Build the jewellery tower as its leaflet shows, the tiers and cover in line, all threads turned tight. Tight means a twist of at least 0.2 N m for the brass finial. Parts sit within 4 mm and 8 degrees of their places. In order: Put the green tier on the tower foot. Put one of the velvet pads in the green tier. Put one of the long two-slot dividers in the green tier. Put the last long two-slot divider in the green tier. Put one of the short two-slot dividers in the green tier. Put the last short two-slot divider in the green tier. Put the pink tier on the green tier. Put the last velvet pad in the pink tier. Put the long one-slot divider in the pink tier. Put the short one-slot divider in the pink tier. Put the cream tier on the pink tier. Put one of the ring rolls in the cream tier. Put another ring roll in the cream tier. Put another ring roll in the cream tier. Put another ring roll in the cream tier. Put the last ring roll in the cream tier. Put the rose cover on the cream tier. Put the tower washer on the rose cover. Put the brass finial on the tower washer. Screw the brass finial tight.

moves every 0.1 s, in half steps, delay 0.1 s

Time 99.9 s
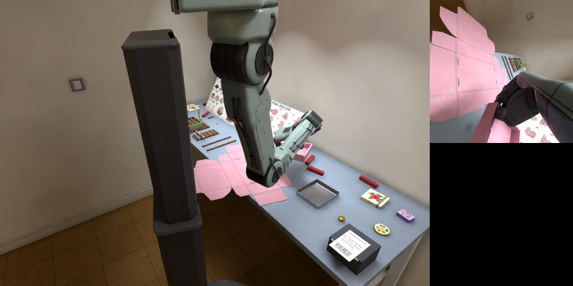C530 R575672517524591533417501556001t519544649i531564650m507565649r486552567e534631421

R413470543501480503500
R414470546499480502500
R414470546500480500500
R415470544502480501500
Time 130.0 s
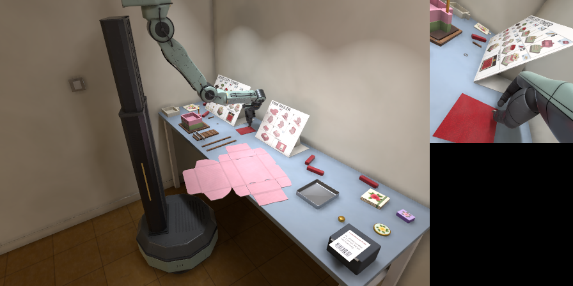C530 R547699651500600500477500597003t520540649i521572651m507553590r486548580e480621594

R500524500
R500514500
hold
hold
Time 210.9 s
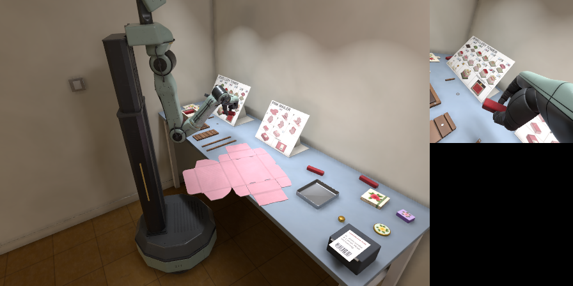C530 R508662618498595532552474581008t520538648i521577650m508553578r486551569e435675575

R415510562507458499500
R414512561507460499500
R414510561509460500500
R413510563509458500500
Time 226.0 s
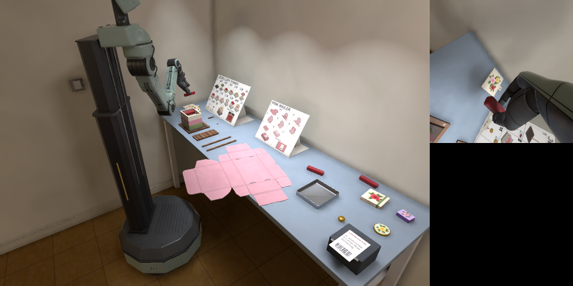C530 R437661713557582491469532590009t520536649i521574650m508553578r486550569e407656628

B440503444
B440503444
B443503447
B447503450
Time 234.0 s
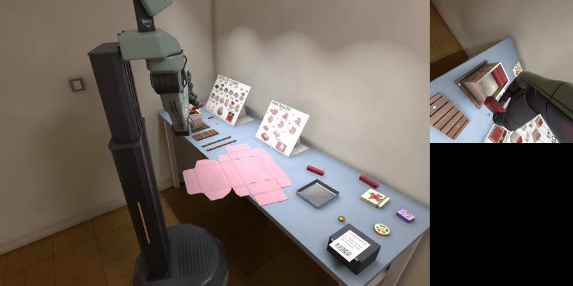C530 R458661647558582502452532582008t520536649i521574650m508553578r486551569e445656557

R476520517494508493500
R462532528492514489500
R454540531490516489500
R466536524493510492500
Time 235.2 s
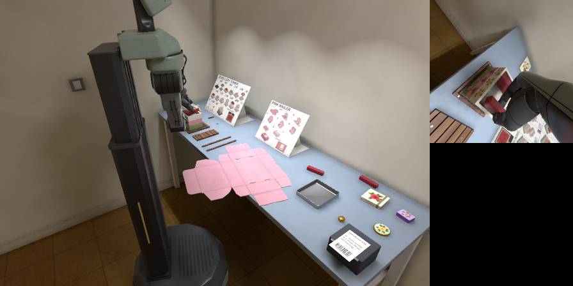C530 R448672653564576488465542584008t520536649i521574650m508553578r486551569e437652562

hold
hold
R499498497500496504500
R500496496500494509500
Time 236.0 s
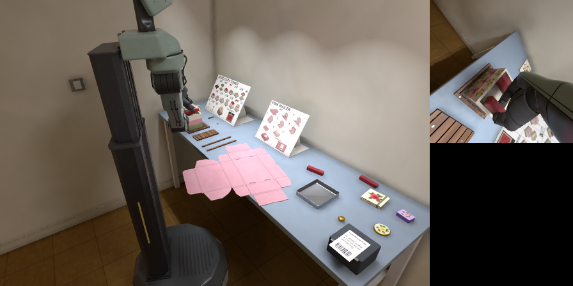C530 R448671653561579490461541582008t520536649i521574650m508553578r486551569e439652562

R498500499
hold
hold
hold
R500504500504502497500
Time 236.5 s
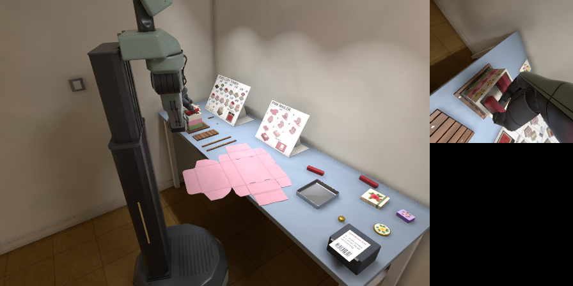C530 R448671653561579490461541582008t520536649i521574650m508553578r486551569e439652562

R500508500506502496500
R499512497
R499512497501500498500
R498514499
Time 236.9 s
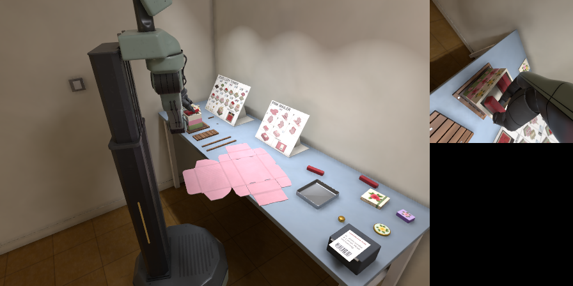C530 R448673653562578491462540584008t520536649i521574650m508553578r486551569e438654559

R498514499
R500512500497500505500
R502508501496500509500
R504504502497500507500
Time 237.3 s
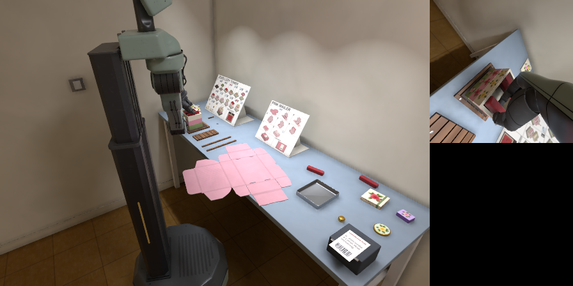C530 R448676653561578491462540583008t519536649i521574650m508553578r486551569e439654559

hold
hold
hold
hold
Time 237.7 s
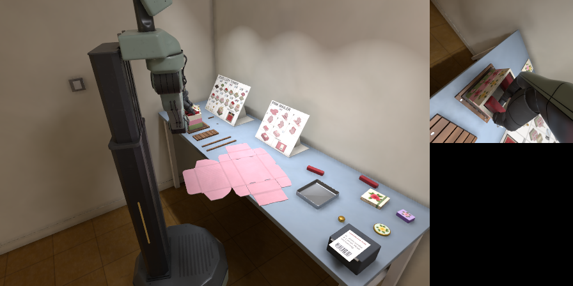C530 R448676653559580490460540583008t520536649i521574650m508553578r486551569e439654560

R500502500497500505500
R502502501495500511500
R504502502494500513500
R504500502495498511500t501506499i501494499
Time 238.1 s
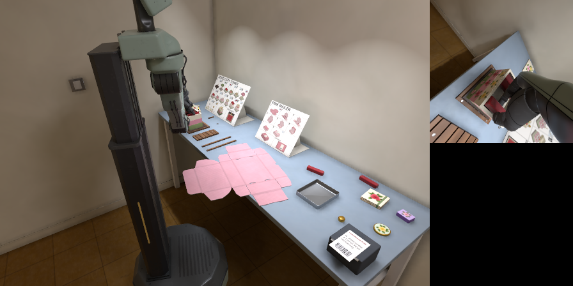C530 R448677653555583488458540582008t520536649i521574650m508553578r486551569e441653561

Rt500502500i500498500
R500500500499500502500t500499500i500501500
hold
Rt500499500
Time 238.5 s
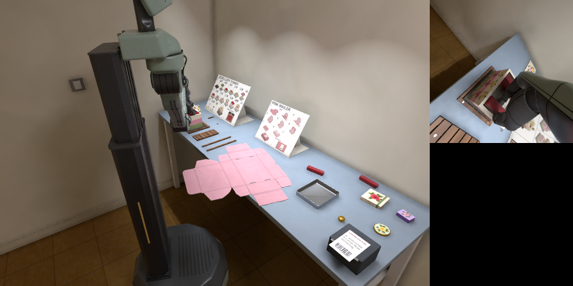C530 R448677653552584486456540581010t520535649i521575651m508553578r486551569e442652562

Rt500499500i500501500
Rt500497500i499503500
Rt500494499i499507499m500500502r500499503
Rt500496499i499506499m500499506r500499506
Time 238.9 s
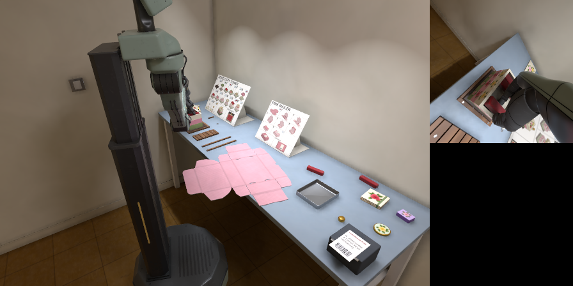C530 R448677653552585486456540581012t519534649i521577651m508553578r486551569e442652562

Rt500499500i500503500m500499505r500498508
Rm500500503r500499506
Rm500500503r500499504
hold
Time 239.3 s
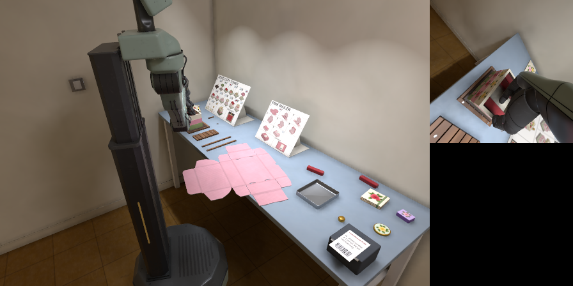C530 R448677653552585486456540581018t519530649i520582650m508552583r486549577e442652562

Rm500500503r500500502
Rm500500503r500500501
R500496500
R501480498m500500503
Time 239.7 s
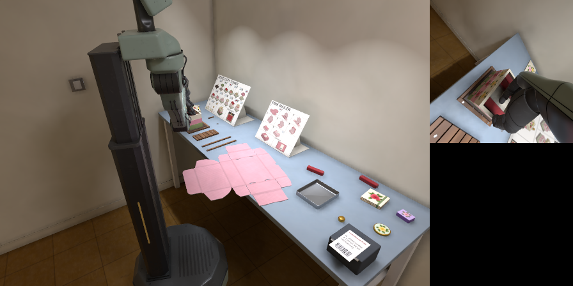C530 R448677653552584486456540581017t519531649i520582651m508552587r486549580e442652562

R507464494500502500500
R534460481501508503500
R561466465502512505500
R580480454504516506500
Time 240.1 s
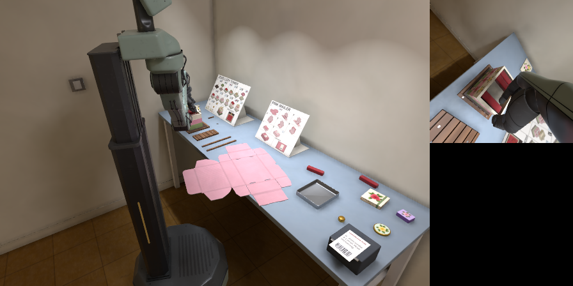C530 R455669649549586485459538583017t519531649i520582651m508552589r486549580e445652562

R591494448504520506500
R593500444504520506500
R593500444504520506500
R595500445502520505500
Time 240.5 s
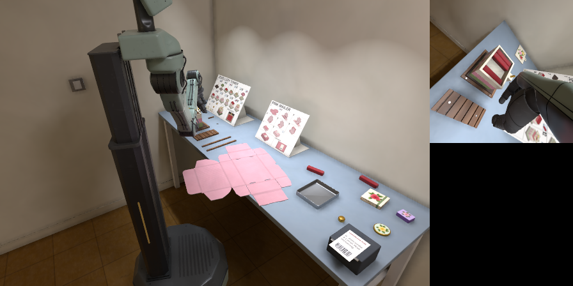C530 R475668637542589482470532590017t519531649i520582651m508552589r486549580e455658554

R595500445502520505500
R592498446504520506500
R593500444505520504500
R593500444503520504500
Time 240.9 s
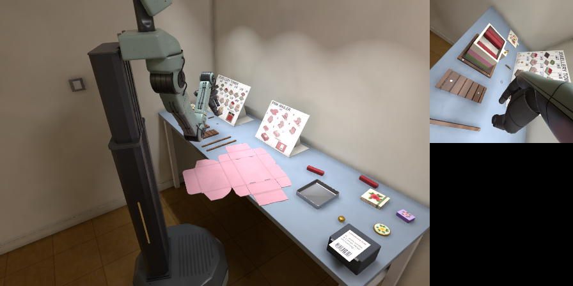C530 R493668626535591479481528594017t519531649i520582651m508552589r486549580e462660549

R593500444502518505500
R593500444504518506500
R592502442505520504500
R588504440505520504500
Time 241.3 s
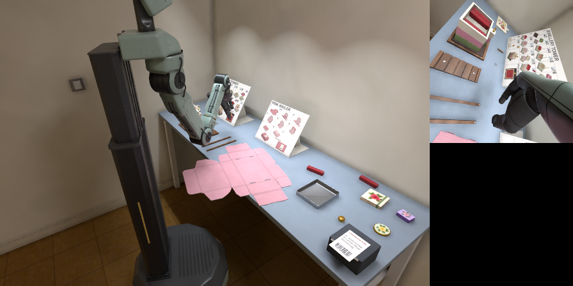C530 R516669612527594478495524597017t519531649i520582651m508552589r486549580e473662540

R587506437505520504500
R587506437505520504500
R587508437505520504500
R586510435505520503500
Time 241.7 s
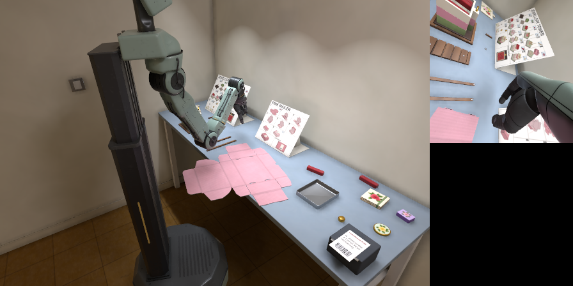C530 R534670598520596478509520597017t519531649i520582651m508552589r486549580e480663533

R585510434505520503500
R581512432505518503500
R582514430505518503500
R580516429505520503500
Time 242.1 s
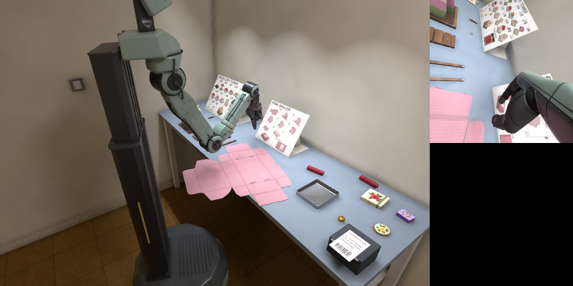C530 R550673585514597480521517596017t519531649i520582651m508552589r486549580e485663527

R578516429508520502500
R577516426508520502500
R575518425505520503500
R573520426506520501500
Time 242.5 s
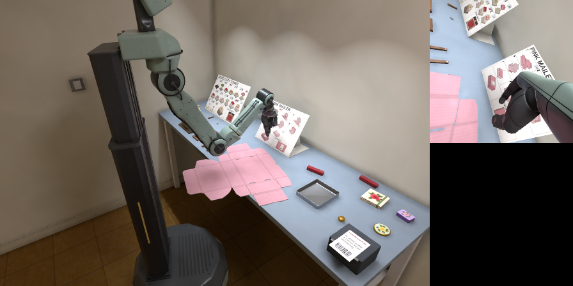C530 R570677567508598484537512592017t519531649i520582651m508552589r486549580e492662517

R574522424506518501500
R572522423506518501500
R572522423506520501500
R572522423507520499500
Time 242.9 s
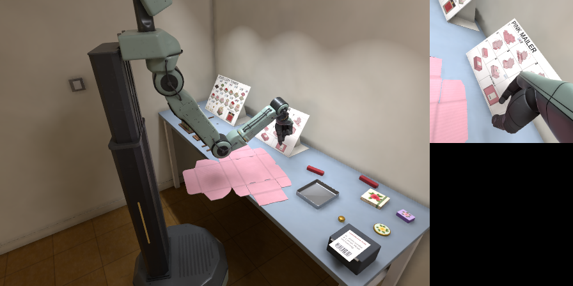C530 R586682550504599488550508586017t519531649i520582651m508552589r486549580e498661510

R572522423507520499500
R570522423506520501500
R572522423508518502500
R572524423508518502500
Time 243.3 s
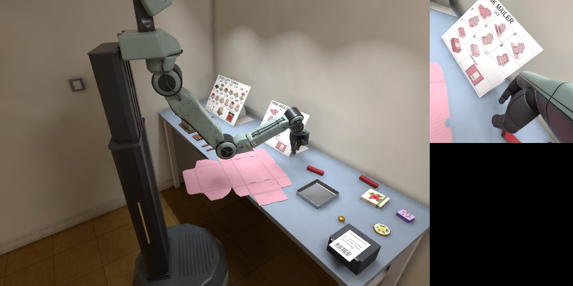C530 R599687535502600493561504579017t519531649i520582651m508552589r486549580e503658505

R572522423506520501500
R567520428505520498500
R560520435505516498500
R539524459503510499500
